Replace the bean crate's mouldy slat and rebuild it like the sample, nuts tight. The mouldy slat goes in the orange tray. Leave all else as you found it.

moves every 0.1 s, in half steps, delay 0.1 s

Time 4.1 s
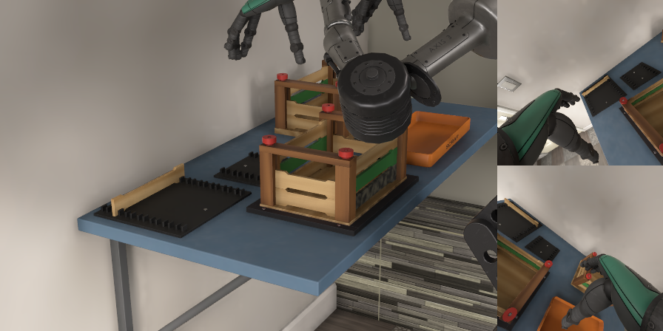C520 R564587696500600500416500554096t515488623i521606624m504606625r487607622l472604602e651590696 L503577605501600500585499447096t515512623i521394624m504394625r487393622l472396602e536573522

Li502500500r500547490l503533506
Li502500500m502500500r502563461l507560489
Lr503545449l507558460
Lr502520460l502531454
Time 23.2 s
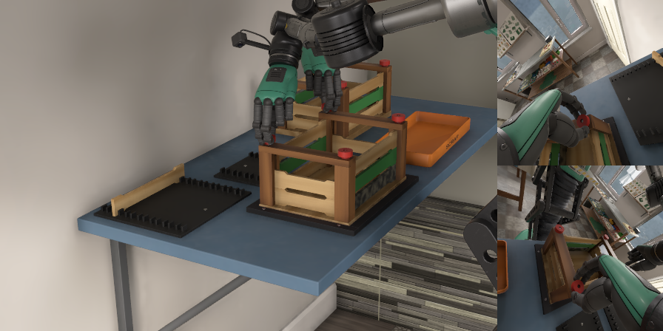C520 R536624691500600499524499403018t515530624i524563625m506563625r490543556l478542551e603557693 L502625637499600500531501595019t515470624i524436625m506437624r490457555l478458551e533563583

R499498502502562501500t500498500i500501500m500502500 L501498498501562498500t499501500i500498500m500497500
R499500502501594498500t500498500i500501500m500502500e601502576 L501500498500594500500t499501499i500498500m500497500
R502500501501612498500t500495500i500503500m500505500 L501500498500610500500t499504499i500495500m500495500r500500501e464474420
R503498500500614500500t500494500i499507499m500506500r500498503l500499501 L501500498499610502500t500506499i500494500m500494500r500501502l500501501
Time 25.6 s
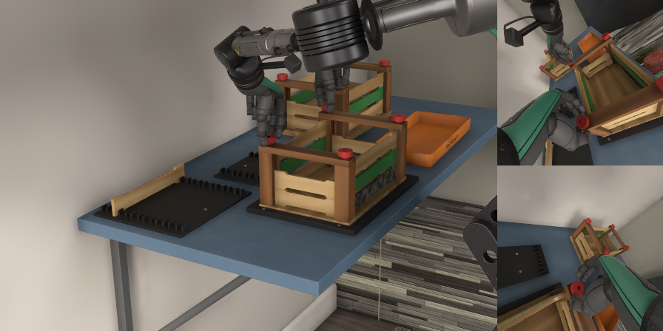C520 R535623692500600500497500600036t515521624i524572625m506573625r490540566l479539560e613562700 L502625637500600499452499412036t515479624i524428625m506428625r490460566l479461559e523557546

R500502500500610500500e434504432 L502500501500612500500
R501500498500596500500e443482444 L503496503499598502500
R503498500501556498500 L502496501499558502500
hold
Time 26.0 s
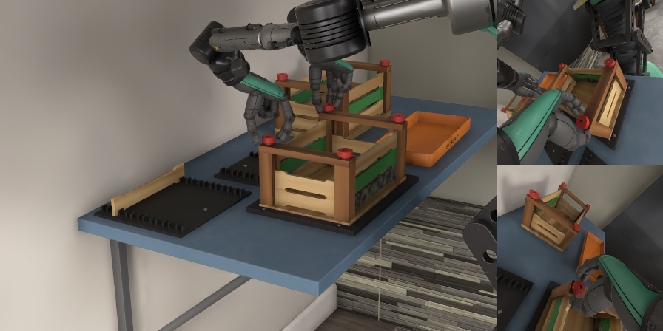C520 R535624691500600500567500574036t515521624i524572625m506573625r490540566l479539560e600564687 L502625637501600501405502470036t515479624i524428625m506428625r490460566l479461559e527558571

R501500498 L498500496497502503500
hold
hold
hold
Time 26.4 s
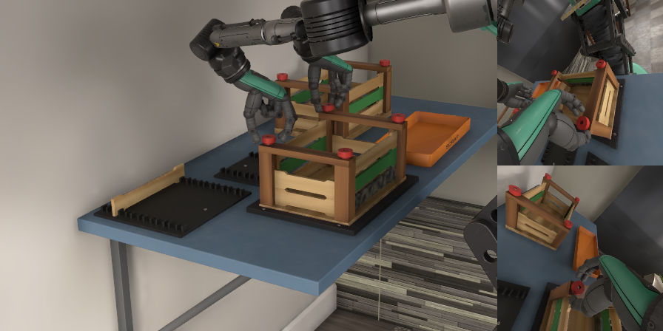C520 R535624691500600500573499568036t515521624i524572625m506573625r490540566l479539560e599563685 L502625637501600500402501479036t515479624i524428625m506428625r490460566l479461559e528557575

hold
L499498502
R500500500
hold
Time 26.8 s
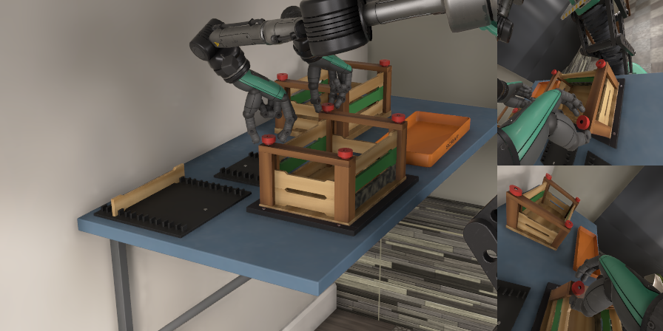C520 R535624692500600500573499569036t515521624i524572625m506573625r490540566l479539560e599563685 L502625637500600500402500479036t515479624i524428625m506428625r490460566l479461559e528557575

L500500500
hold
Ri500499500m500499500 L500500500t500499500i500501500m500501500
R501498498t500506500i500494500m500493500 L500500500t500493500i500507500m500507500
R505498497t500511500i500488500m500488500 L500502500t500488500i500512500m500512500
Lt500495499i500502499m500502499
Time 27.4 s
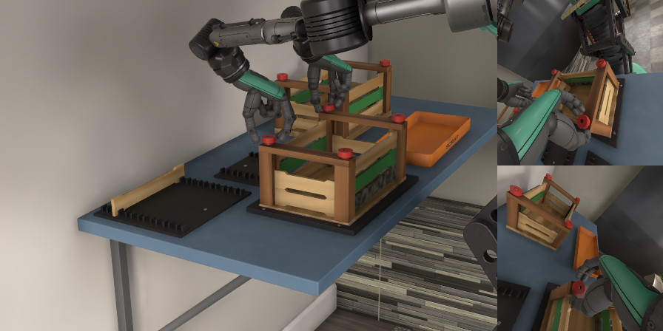C520 R535624692500600500573499569034t515522624i524571625m506571625r490540566l479539560e599563685 L501625637500600500402500479033t515477624i524429625m506429626r490460566l479461559e528557576

Rt500503501i500495500 Lt501488497i499505499m500506498r500500498l500499498
R500500500500480500500t500505499i499498499m500498499 L500500500500480500500t502480493i499508497m500509496r500500497l501500497
R501500498499454502500t501514496i499494498m500494497r500500498l500500498e522490533 L500500500500454500500t502477492i499511497m500511496l501500497
R501500498499424502500t502523492i498490496m500490495r500500497l501500497 L501498498500424500500r500500497l501500497
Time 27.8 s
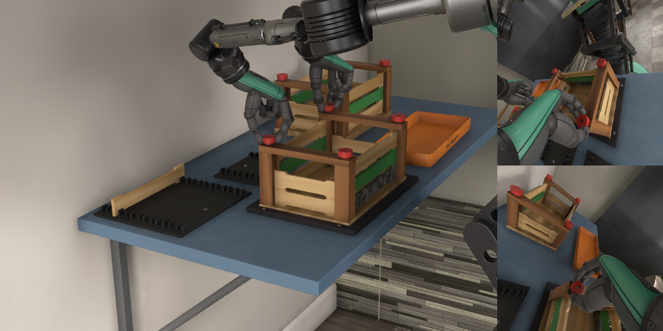C520 R535624691500600500569500572022t515527625i524563626m506563626r490540566l479539560e600563687 L501625637500600500404500474020t515471624i523436625m506435625r490460564l479461558e528557574

R500500500500402500500t502523492i498489496m500489495 L501498498500402500500t502478493i498510497m499511496r500500497e480500376
R500500500500390500500t501524492i498487496m499487495r500500497l501501497 L501498498500390500500l500500498
R502500501498388499500r500500497e568468565 L501500498500386500500r500500497l500500498
R503500500498400499500l500500498 L500500500502396501500
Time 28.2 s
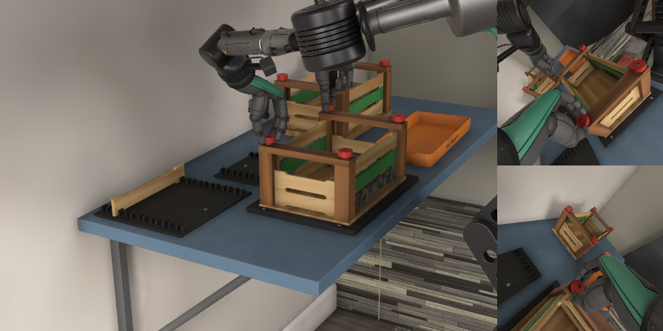C520 R535624691500600500511500599019t516529624i524563625m506563625r490540563l479539557e610559698 L501625637500600499439499421018t515469624i524436625m506436625r490460561l479461555e524558551

R503500500497416500500m500489495r500500497l500500498 L500500500502412501500e500470443
R501500498497424500500 L500500500502424501500i498511497r500499498l500499498
R501500498499428502500r500501497l500501498e553480530 L500500500500428500500
R501500498499430502500 L500500500501428498500e501490486
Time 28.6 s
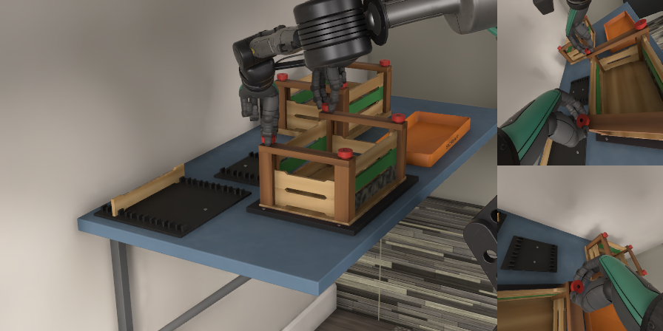C520 R535624691500600500454500589018t517530624i524563625m505562625r490540560l479540554e623554708 L501625637500600499494499400018t515469624i524436625m505436625r490460559l479461553e524552537

R500500500497430500500 L500500500501428498500r499499499l500499499
R500500500497426500500t499523492r500501498l500501498 L500500500500424500500
R501502498497416500500e539478516 L499500502500414500500
R501502498497412500500e524466512 L499500502500408500500r500499499l500499500
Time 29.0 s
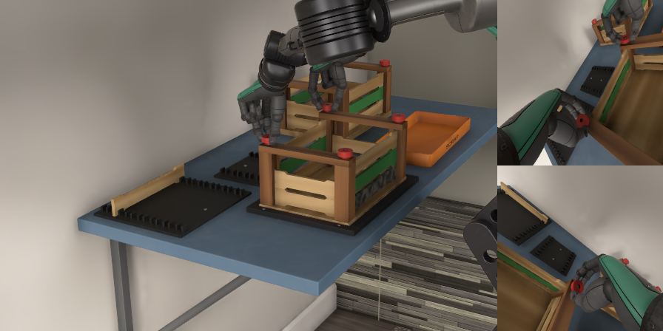C520 R535623691500600500415500553018t517530624i524563625m505562625r490541558l479541553e633551713 L502625637501600500544500410018t515469624i524436625m505436625r490459557l478459551e524552536

R503502500497420500500m500487495r499502499 L497500500502416501500
R502502501497430500500 L497500500499426502500
R500502500498434499500 L498500499499432502500
R499500502498436499500 L498500499498432499500e500514554
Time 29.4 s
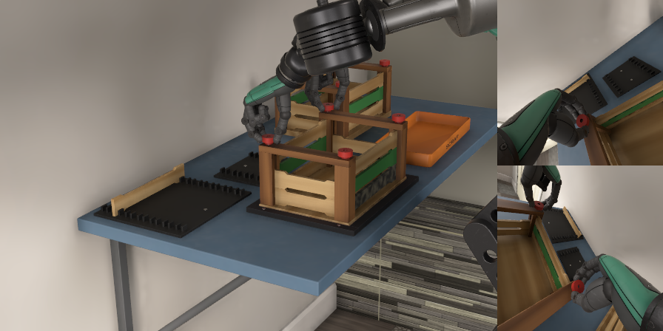C520 R536624691500600500400500490018t515530624i524563625m505563626r490543556l478541551e636545714 L502625637500600501590500456018t515470624i524436625m505437625r490458556l478458551e524557543

R499500502497434500500e488538493 L498500499498432499500
R497500500499432502500e489556488 L497500500498432499500
R499500502499426502500e474558481 L498500499498426499500
R499500502500412500500 L498500499500412500500
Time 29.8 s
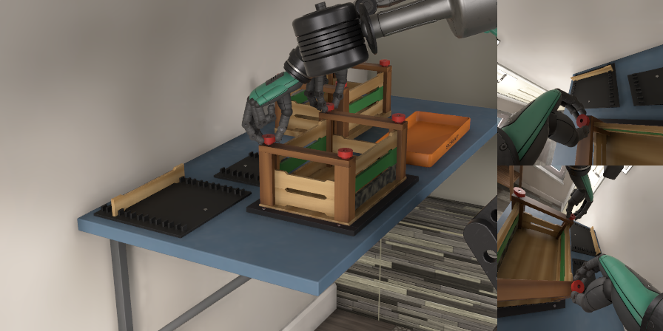C520 R536624691500600500416500446018t515530624i524562625m505563625r490543556l478541551e634551713 L502625637500600501600500504018t515470624i524436625m505437625r490458556l478458551e524560554

R499500502500398500500 L498500499498400499500
R497500500499388502500 L497500497498392499500e530522594
R497500500499390502500 L498500499498392499500
R498500499502406501500 L498500499497406500500e528496574
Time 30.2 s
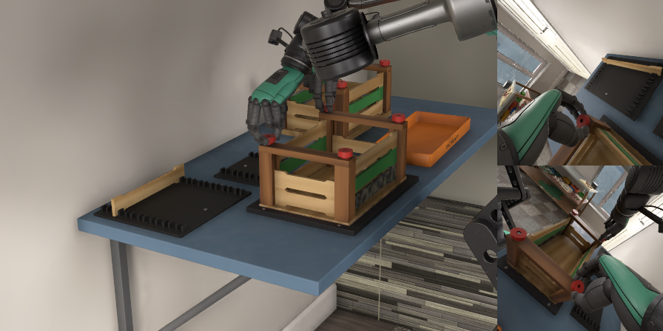C520 R536624691500600500461500408018t515530624i524562625m505563626r490543556l478541551e619558705 L502625637501600501581499559018t515470624i524436625m505437625r490458556l478458551e529565571

R498500499503428500500 L498500499498430499500e516478557
R498498499503460500500 L498498499500462500500
hold
L500500497
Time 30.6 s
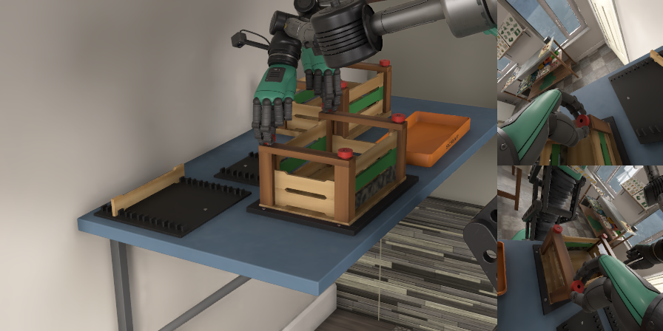C520 R536624691500600499522499402018t516530624i524562625m505562625r490543556l478541551e604558694 L501625637500600500531500595018t515470624i524437625m505437625r490458556l478458551e533563583

hold
Rt500517495i498491498m500492497 L500500497500500500500t502484495i499507498m501506498r500499500
R499498502t500505499i499497499m500497499 L500498497t500495499i500502499m500502499r500499500
R500498503501502498500t500499500i500501500m500501500 L501498498500502500500t500501500i500499500m500499500r500501500
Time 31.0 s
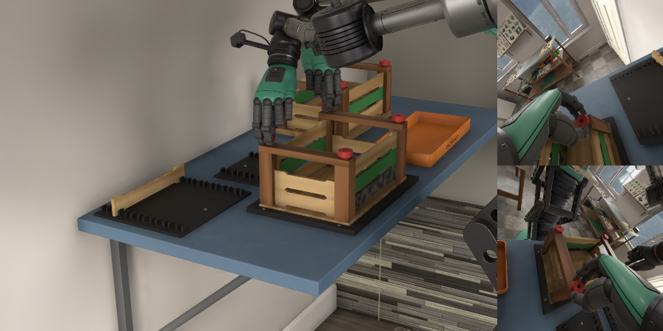C520 R536624691500600500523500403018t516530624i524562625m505562626r490543556l478541551e604557694 L501625637500600500530500595018t515470624i524437625m505437625r490458556l478458551e533563583

R500498503500512500500t500499500m500501500 L500498500500512500500t500501500i500498500m499499500r500501500
R499498502500530500500t500498500i500501500m500501500 L500498500500530500500t500501500i500498500m500498500e486490479
R500500500500564500500t500498500i500502500m500502500e567500557 L500498500502566501500t500501500i500497500m500497500
R502500501501596498500t500494500i499506499m500506499r500499502l500499501 L501500498502596501500t500506500i500494500m500493500r500500502l500501501
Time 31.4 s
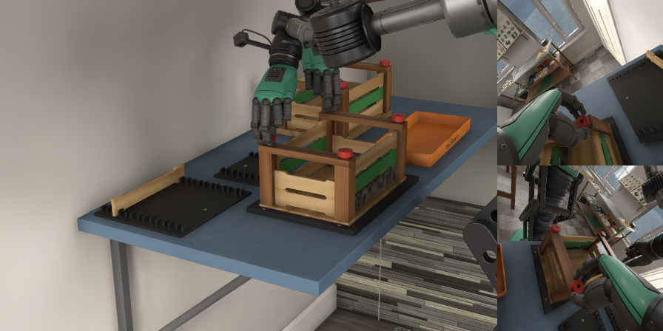C520 R535624691500600500513500401022t516528625i525565626m505565626r490543556l478541551e606558696 L501625637500600500539500592023t515473625i524435625m505435625r490458556l478458551e532562581

R504500501501612498500t499494500i499508499m501508499r500498504l500499503 L501500498500610500500t500507499m500494500r500500504l501502503
R503498497500612500500i499507499r500499503 L503500497499610502500t500507499i500496500m501496500r500501503l501503504e471476412
R501498496499602502500i500503500m501503500r500499506l501499505 L501498498500602500500t500502500r500501506l501501505
R501500498502594501500e564470529 L501498498500592500500m501499500e483472422
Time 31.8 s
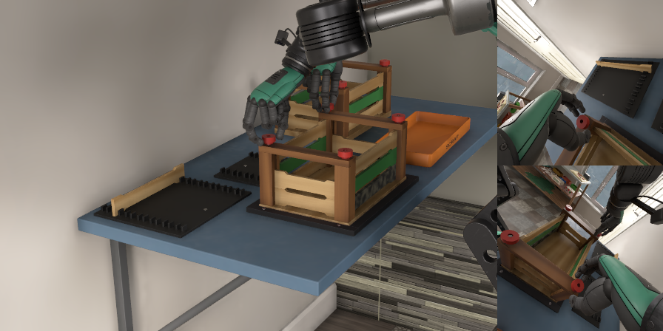C520 R535624692501600501443501418036t515522625i524573625m506572625r490541559l478540553e627557709 L501625637500600500591500541036t515479624i524429625m505428625r490459560l479460554e525558565

R500500500502586501500i500499500r500500504 L500498500500584500500r500501504l500501503
R500498497499578502500r500500502l500500502 L500500500500578500500t500499500r500500502l500500502
R503500497498574499500r500500502 L500500500501574498500r500500502l500500502
R501500498500576500500l500500502 L499498502501574498500e500480443
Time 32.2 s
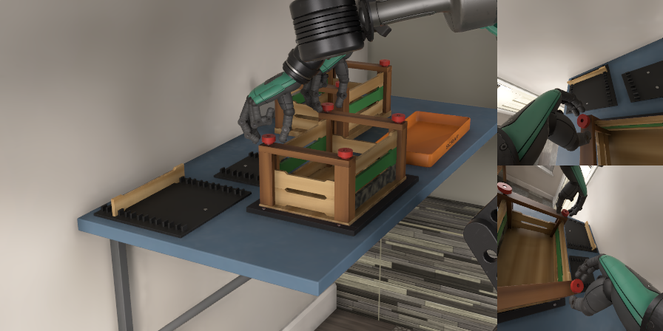C520 R535624692501600501406501467037t515521625i524573625m506573625r490541564l478540557e637551714 L502625637500600499598500479037t515479624i524428625m506428625r490460564l478461558e523554550

R499500502502578501500r500500502 L499500502501576498500
R497500500502580501500 L499498502502578501500
R497498500500580500500r500499501 L498500499500578500500e501470467
R499498502501576498500 L498500499501574498500
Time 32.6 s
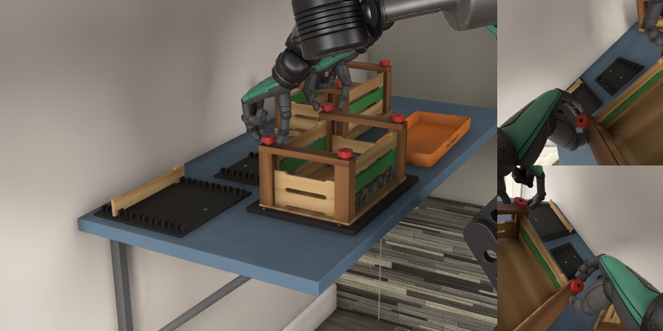C520 R536624691500600500402500521037t515521625i524573625m506573625r490541566l478539559e637552714 L502625637500600499572500430036t515479624i524428625m506427625r490460566l478461559e523550539

R499500502501570498500 L497498500501568498500
R499500502503568500500 L496498499501566498500
R499500502501566498500 L496498502500566500500
R500500500501564498500 L496498502500564500500
